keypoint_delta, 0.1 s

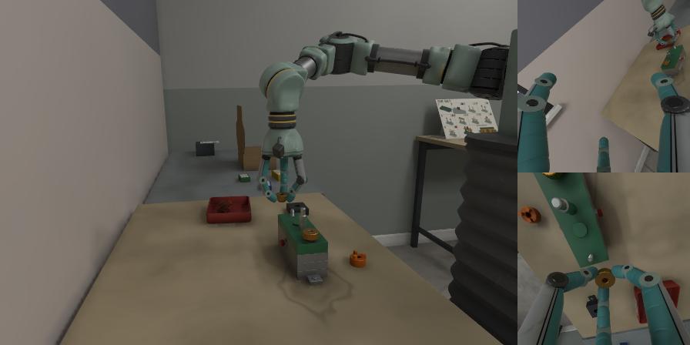R 49 223 732, 0 100 0, -78 0 62, 24, tips 0 -18 146, 18 11 147, -17 10 146. L 272 12 213, -89 11 44, 46 21 86, 142, tips 0 82 147, 71 -41 147, -71 -41 147. Base. Camera 337, 0 23 97, 100 2 0

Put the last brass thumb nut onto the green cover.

R514494482495499520507499480t500516492i477486486m520490489 L500500500500500500500500500 B500500500
